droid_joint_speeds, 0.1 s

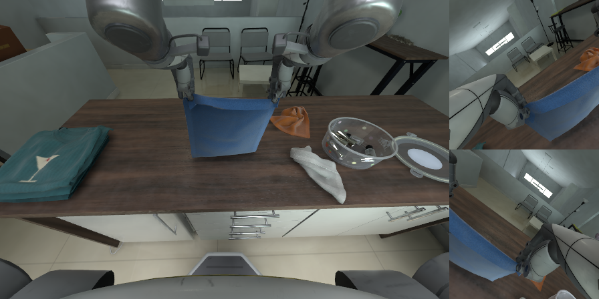R joints 136 71 -110 122 -94 58 -103, 521 -137 1166, 12 3 -99, 99 7 12, 0, tips 16 36 134, 24 50 134, 8 52 135, -11 51 131. L joints 146 60 -120 121 -92 53 -91, 514 96 1165, 12 -3 -99, -99 0 -12, 0, tips 19 -49 130, 19 -66 135, 6 -61 134, -11 -59 131. Torso joints 684. Base. Head 0 49. Camera 133 0 1379, 66 0 -75, 0 -100 0

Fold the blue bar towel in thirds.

[0.21, 0.10, 0.10, -0.14, 0.37, 0.19, -0.32, 1.00, 0.000, 0.000, 0.000, 0.000, 0.000, 0.000, 0.000, 0.000, 0.000, 0.000, 0.000, 0.000, 0.20, 0.14, 0.09, -0.11, 0.37, 0.19, -0.36, 1.00, 0.000, 0.000, 0.000, 0.000, 0.000, 0.000, 0.000, 0.000, 0.000, 0.000, 0.000, 0.000, -0.002, 0.000, 0.000, 0.00, 0.00, 0.00]
